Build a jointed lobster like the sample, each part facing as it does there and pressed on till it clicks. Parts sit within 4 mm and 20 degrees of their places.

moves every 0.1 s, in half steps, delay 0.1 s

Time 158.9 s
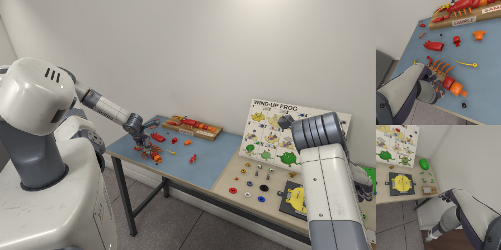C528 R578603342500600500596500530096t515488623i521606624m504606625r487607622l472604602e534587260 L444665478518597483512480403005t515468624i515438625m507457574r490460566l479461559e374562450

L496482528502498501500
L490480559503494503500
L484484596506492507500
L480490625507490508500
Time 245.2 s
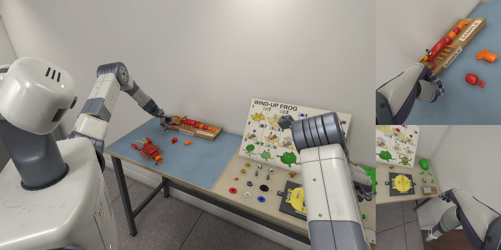C528 R578603342500600500596500530096t515488623i521606624m504606625r487607622l472604602e534588261 L459660532500600501430501429001t515463624i516440625m507456569r490459561l479460555e420556461

L438482395498490501500
L441492398498490501500
L444500402498492501500
L447502405498492501500e371500458
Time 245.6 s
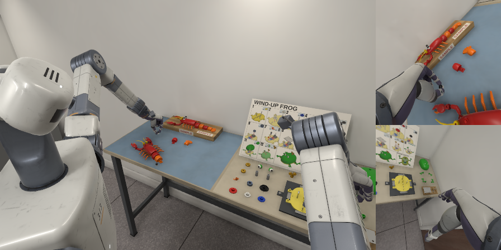C528 R578603342500600500596500530096t515488623i521606624m504606625r487607622l472604602e534588261 L448658513500600500435500424000t515463624i516440625m507456569r490459561l479460555e399548453

L452504414498492501500e380512460
L461506430498494501500
L474506453500496500500
L489504476
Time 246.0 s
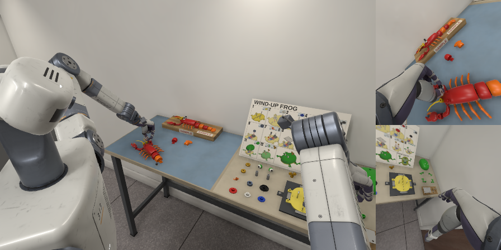C528 R578602341500600500596500530096t515488623i521606624m504606625r487607622l472604602e534588261 L439658500500600500438500421000t515463624i516440625m507456569r490459561l479460555e379551447

hold
hold
hold
hold
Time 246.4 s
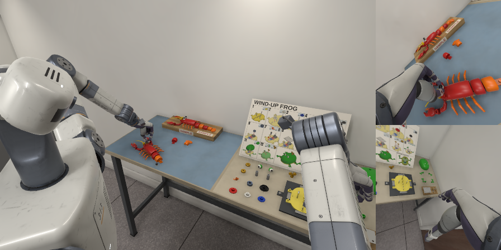C528 R578603342500600500596500530096t515488623i521606624m504606625r487607622l472604602e534588261 L439659499500600500438500421000t515463624i516440625m507456569r490459561l479460555e378551446

hold
L501506502
L501512502
L500514500
L500510500
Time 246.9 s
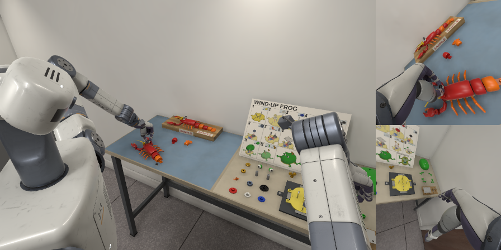C528 R578603342500600500596500530096t515488623i521606624m504606625r487607622l472604602e534588261 L439660499500600500438500421000t515463624i516440625m507456569r490459561l479460555e377553447

L500506500
hold
L500502500
hold
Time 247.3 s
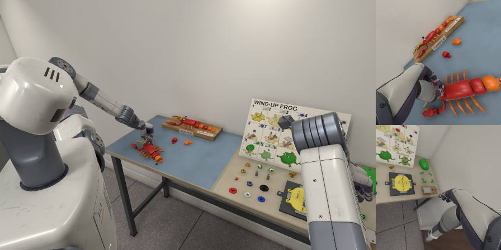C528 R578603342500600500596500530096t515488623i521606624m504606625r487607622l472604602e534588261 L439661499500600500438500421001t515463624i516440625m507456569r490459561l479460555e377554447

hold
Lt500497499l500500499
hold
Lt500499500i500501500
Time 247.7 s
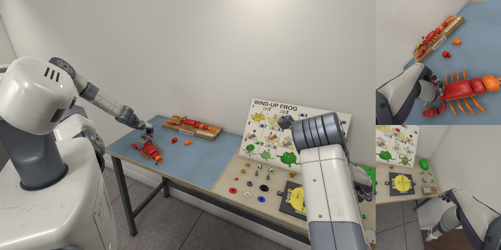C528 R578603342500600500596500530096t515488623i521606624m504606625r487607622l472604602e534588261 L439661499500600500438500421000t515462624i516441625m507456569r490459561l479460555e377554447

Lt500501500i500499500l500500501
Lt500503500i500498500
Lt500503500i500497500
hold
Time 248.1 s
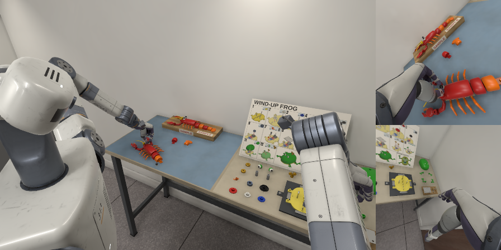C528 R578603342500600500596500530096t515488623i521606624m504606625r487607622l472604602e534588261 L439661499500600500438500421002t515465624i516439625m507456569r490459561l478460556e377554447

Lt500503500i499499500m500500501r500500501
Lt500503500m500500502r500500502l500500502
Lt500503500i499500500l501501503
L502496499i500499500m500500502r500500502
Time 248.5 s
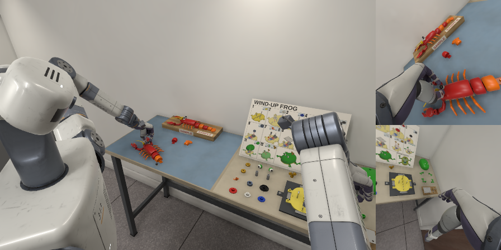C528 R578603342500600500596500530096t515488623i521606624m504606625r487607622l472604602e534588261 L439661499500600500438500421006t515468624i515438625m507456570r490459563l479461558e377554447

L502488499m499500502r500500502l500500501
L500482500r500500502l500500501
L500480500m500500502
L496484493m500500502r500501502
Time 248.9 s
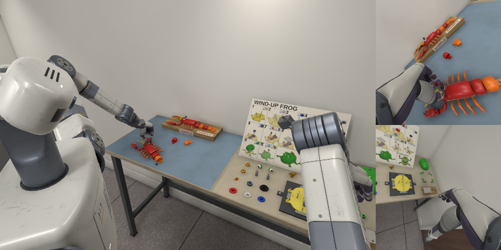C528 R578603342500600500596500530096t515488623i521606624m504606625r487607622l472604602e534588261 L439658499500600500438500421007t515469624i516437625m506456573r490459565l479461559e378551446

L488490481
L485498475
L489500482
hold
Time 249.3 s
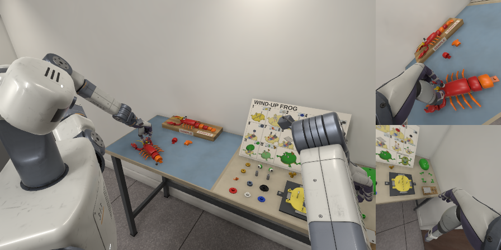C528 R578602341500600500596500530096t515488623i521606624m504606625r487607622l472604602e534588261 L437657495500600500438500421007t515469624i516437625m506456574r491460566l479461559e375550444

hold
hold
L500508500498500501500
L500514500
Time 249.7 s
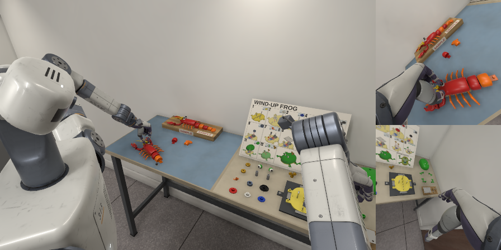C528 R578603342500600500596500530096t515488623i521606624m504606625r487607622l472604602e534588261 L437657495500600500438500421007t515469624i516437625m506456574r491460566l479461559e375550444

L502520499
L502520501
L500518500i499499501
L498518499i499497502
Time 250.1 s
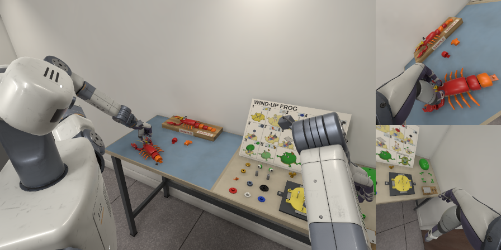C528 R578603341500600500596500530096t515488623i521606624m504606625r487607622l472604602e534588261 L438659496501600500438501421006t515469624i516440624m506456574r491460566l479461559e374552445

Li499496502
L498518499i499495502
Li499495502
L498512499i499494502
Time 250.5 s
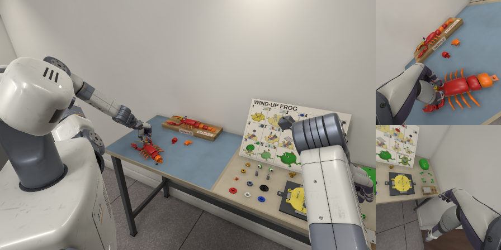C528 R578603341500600500596500530096t515488623i521606624m504606625r487607622l472604602e534588261 L438659496501600501438501421006t515469624i516439625m506456574r491460566l479461559e374553445

L498502499
L498492501i499494501
L500482500
L505478490500508500500t500505500i499494500
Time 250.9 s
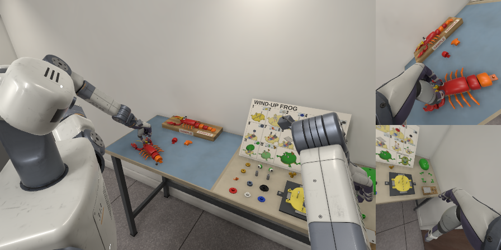C528 R578603342500600500596500530096t515488623i521606624m504606625r487607622l472604602e534588261 L437658496500600499438499421009t515469624i515434626m506456574r491460566l479461559e376549444

L516482470500524500500i500498499
L531490447500544500500
L544496429500562500500
L553500416500574500500
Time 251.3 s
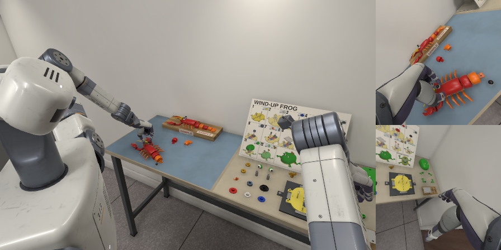C528 R578602342500600500596500530096t515488623i521606624m504606625r487607622l472604602e534588261 L442655487500600500421500438014t515474624i515432625m506456574r491460566l479461559e380544442

L555506409500580500500
L552514412498578501500
L546528422498570499500
L535538442498552499500
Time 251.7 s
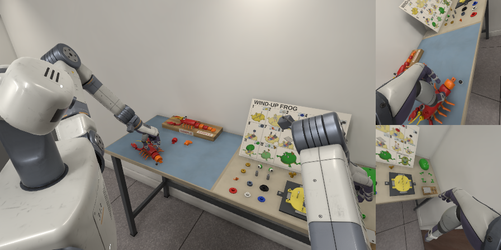C528 R578603341500600500596500530096t515488623i521606624m504606625r487607622l472604602e534588261 L452657471499600500401499484014t515474624i515432625m506456574r491460566l479461559e389542445

L524544462499534498500
L513536480500518500500
L505520490500508500500
L501506498
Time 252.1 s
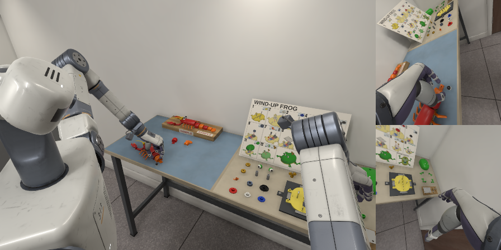C528 R578603342500600500596500530096t515488623i521606624m504606625r487607622l472604602e534588261 L455664465500600500400500500014t515474624i515432625m506456574r491460566l479461559e390548450

hold
hold
L498512494
L499522488
